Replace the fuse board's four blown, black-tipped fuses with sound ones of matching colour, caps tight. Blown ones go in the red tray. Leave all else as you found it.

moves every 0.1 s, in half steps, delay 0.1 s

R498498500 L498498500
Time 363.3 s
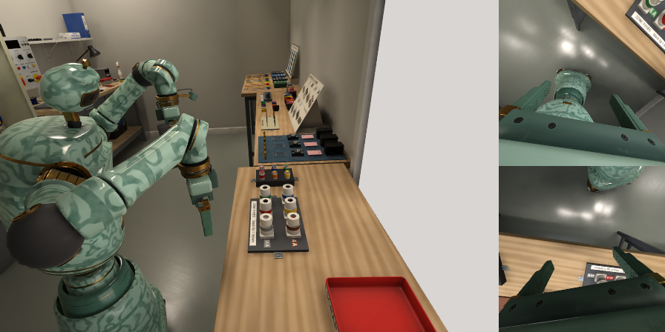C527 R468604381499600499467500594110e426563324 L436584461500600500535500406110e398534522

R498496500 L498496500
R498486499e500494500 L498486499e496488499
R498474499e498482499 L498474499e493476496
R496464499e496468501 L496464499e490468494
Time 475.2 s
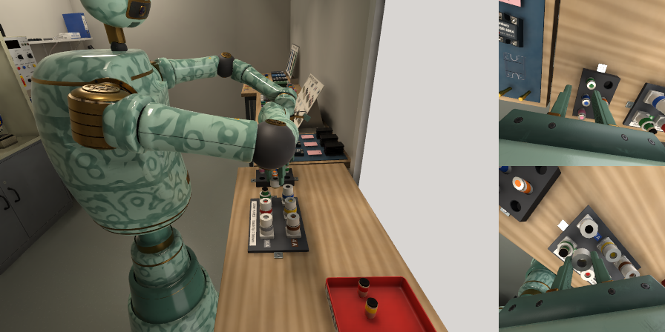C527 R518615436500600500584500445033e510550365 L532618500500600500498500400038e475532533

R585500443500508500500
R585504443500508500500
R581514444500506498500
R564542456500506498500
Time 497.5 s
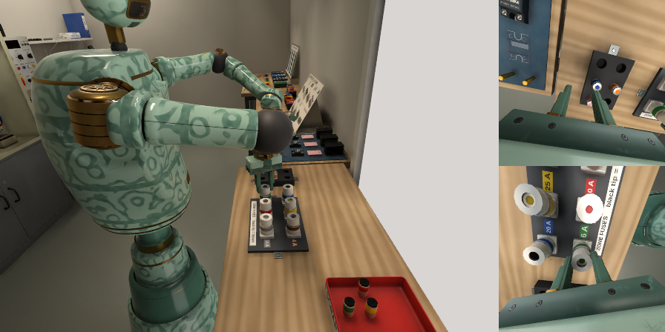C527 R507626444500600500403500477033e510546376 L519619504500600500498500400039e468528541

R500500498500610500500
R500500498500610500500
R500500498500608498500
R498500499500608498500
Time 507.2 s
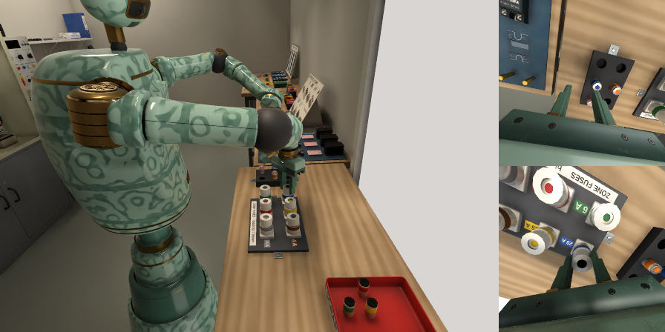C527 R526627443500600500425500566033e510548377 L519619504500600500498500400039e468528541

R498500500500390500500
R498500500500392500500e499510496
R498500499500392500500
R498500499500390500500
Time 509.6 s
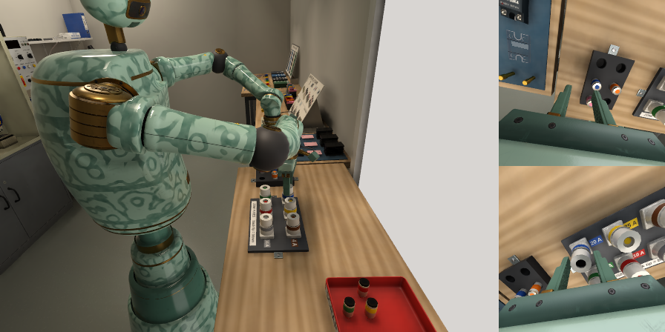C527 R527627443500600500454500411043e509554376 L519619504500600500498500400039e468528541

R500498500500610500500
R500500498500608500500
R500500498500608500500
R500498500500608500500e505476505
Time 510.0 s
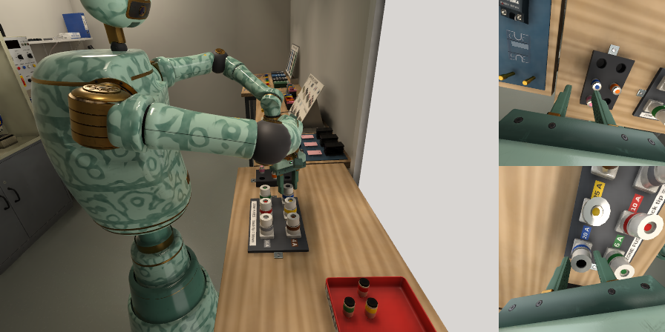C527 R526627443500600500406500465043e509552376 L519619504500600500498500400039e468528541

R498498500500608500500
R498498500500610500500
R498498500502610500500
R500500500502608500500
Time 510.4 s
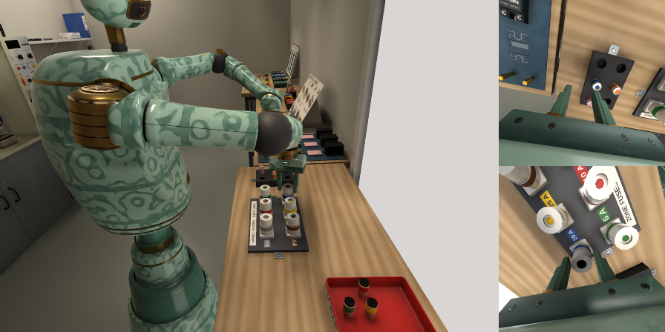C527 R526627443500600500417500555043e510547377 L519619504500600500498500400039e468528541

R500500500500608500500
R500498500500608502500
R498498500500606502500
R498498500500586500500
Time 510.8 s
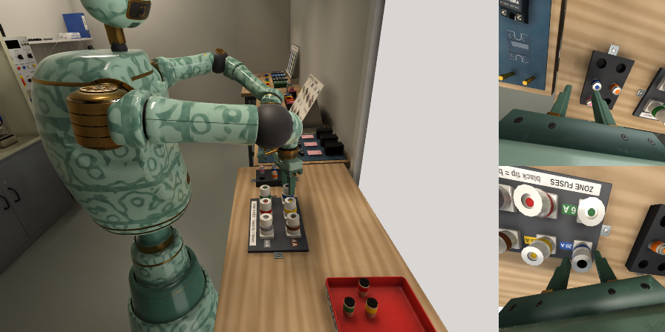C527 R526627443500600500485500599043e510543379 L519619504500600500498500400039e468528541

R500498498500552500460
R500498498500486500460
R500498498500424500467
R500498498500396500500
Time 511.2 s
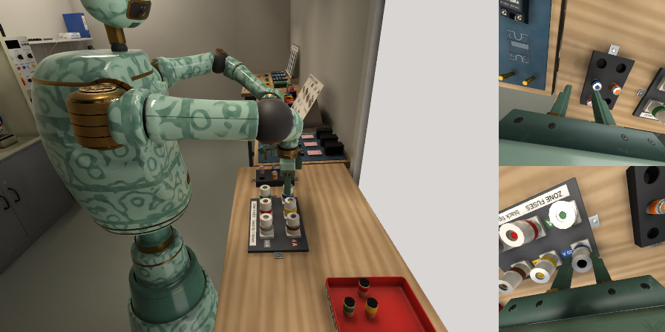C527 R526627443500600500508500600033e511543379 L519619504500600500498500400039e468528541

R500498498500390500500e499512494
R500500498500390500500
R500500498500390500500
R500500498500390500500
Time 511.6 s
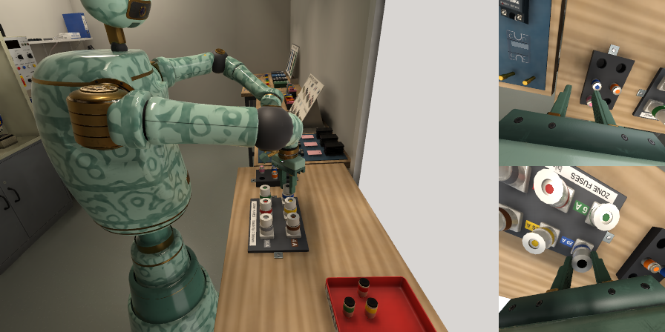C527 R526627443500600500425500566033e510547377 L519619504500600500498500400039e468528541

R498500500500392500500
R498500499500392500500
R498500499500390500500
R498500499500390500500e497510497
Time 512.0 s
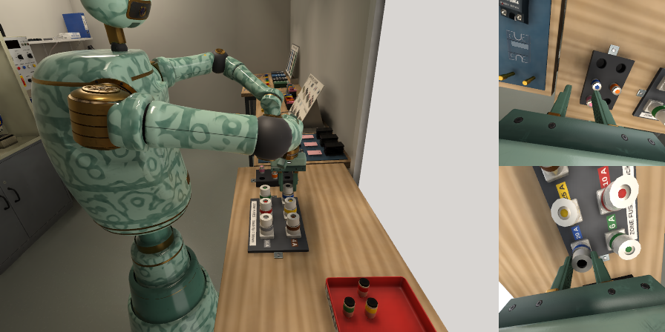C527 R527627443500600500400500499033e509551376 L519619504500600500498500400039e468528541

R498500499500392500500
R498500499500392500500
R496500499500390500500
R496500499500390500500
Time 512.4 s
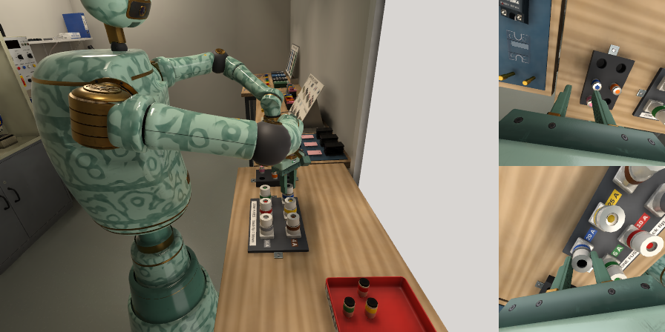C527 R527626443500600500434500425033e509553376 L519619504500600500498500400039e468528541

R496500499500392500500
R495500497500392500500
R495500497500390500500
R495500497500390500500e497506497
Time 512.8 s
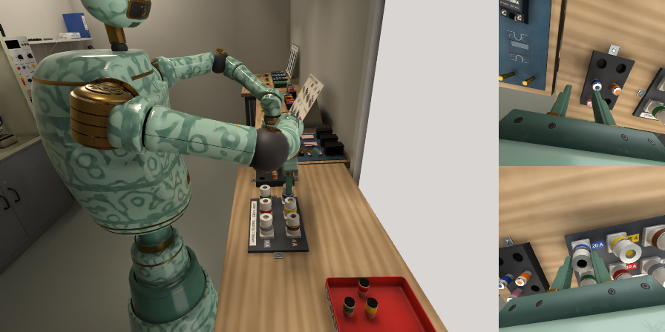C527 R527626444500600500522500402033e508557375 L519619504500600500498500400039e468528541

R495500497500394500500
R495500497500414500500
R497500495500438500500
R497500495500466500500
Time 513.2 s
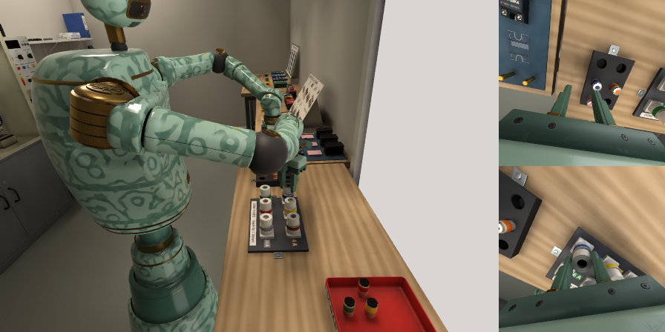C527 R527626444500600500577500436033e507558375 L519619504500600500498500400039e468528541

hold
hold
R500498498500500500500
hold
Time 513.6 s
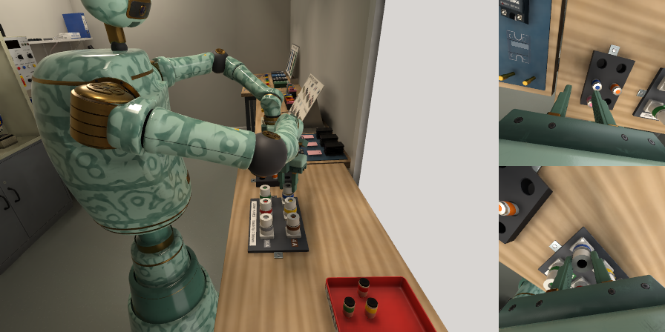C527 R527626444500600500586500448033e507559375 L519619504500600500498500400039e468528541

hold
hold
R500498498500500500500
hold
hold
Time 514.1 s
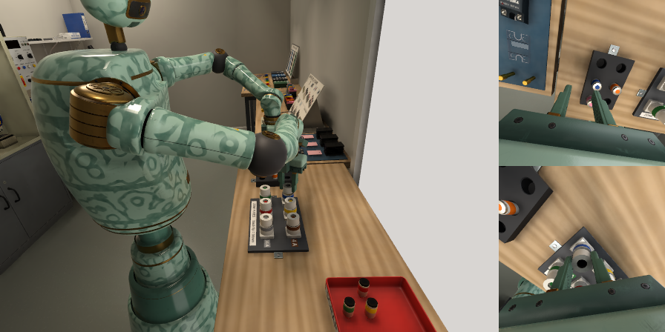C527 R527626444500600500586500449033e507559375 L519619504500600500498500400039e468528541

hold
R500500498500510500510
R497500497500550500500
R497500497500590500500
R498498499500606500500
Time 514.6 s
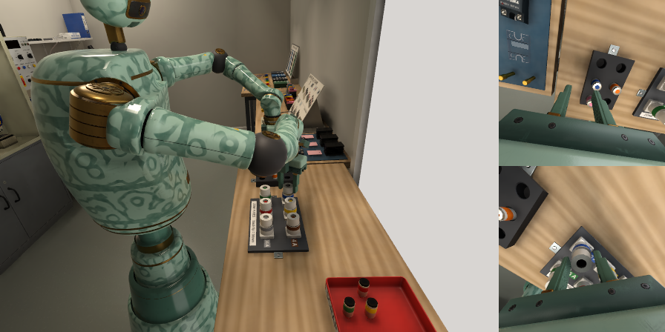C527 R527626443500600500577500436043e507559375 L519619504500600500498500400039e468528541

R498498500500610500500
R498498500500610500500
R498500500500608500500
R500498500500608500500
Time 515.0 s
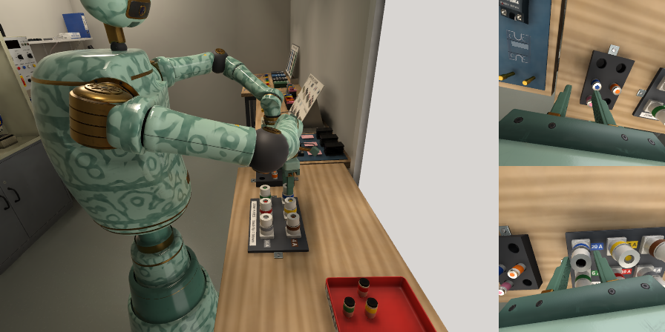C527 R526626443500600500504500400043e508556375 L519619504500600500498500400039e468528541

R500498500500608500500
R498498500500608500500
R498498500500610500500
R500498500500610500500
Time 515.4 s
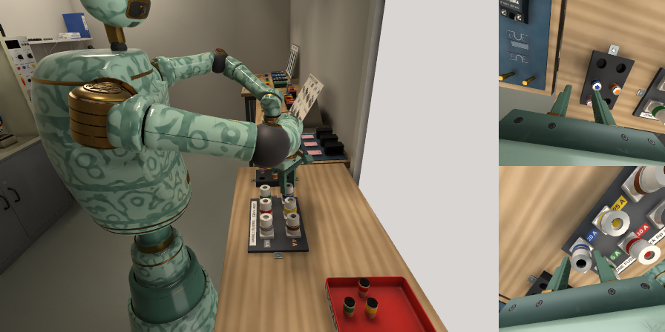C527 R526626443500600500429500430043e509554376 L519619504500600500498500400039e468528541

R500500500500608500500e505480503
R500498500500608500500
R498498499500608500500
R500498498502610500500
